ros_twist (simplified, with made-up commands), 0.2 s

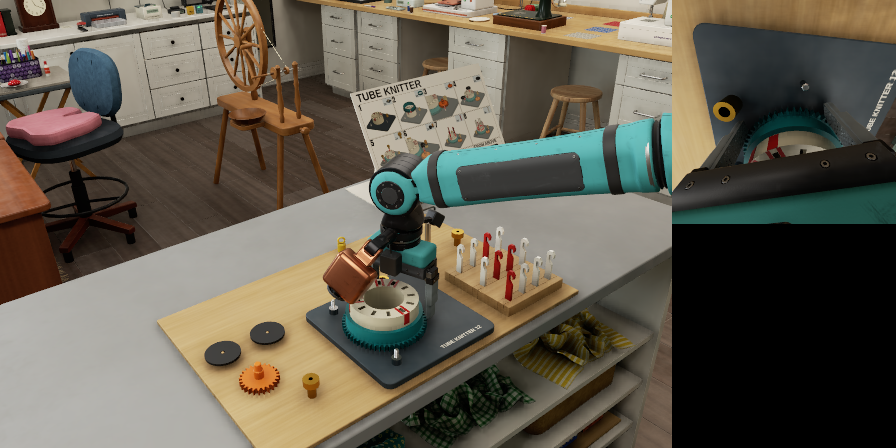R 571 207 41, 0 0 -100, -97 -26 0, 102. Camera -82 839 674, 71 -54 -46, -63 -78 -5

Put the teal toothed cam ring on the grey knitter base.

twist: {linear: {x: 0.000, y: 0.000, z: 0.000}, angular: {x: 0.00, y: 0.00, z: 0.00}}
gripper: {position: 0.110}
